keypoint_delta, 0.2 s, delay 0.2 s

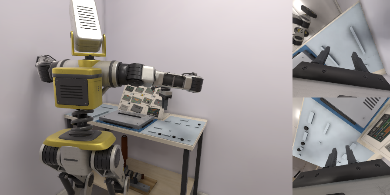R 133 302 1130, 0 100 0, -29 0 96, 28. L -472 294 1327, 1 100 -1, -27 1 96, 70. Base. Camera 427, 1 20 98, 100 -3 0

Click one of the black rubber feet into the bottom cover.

R608514504497500499507500501 B500500500
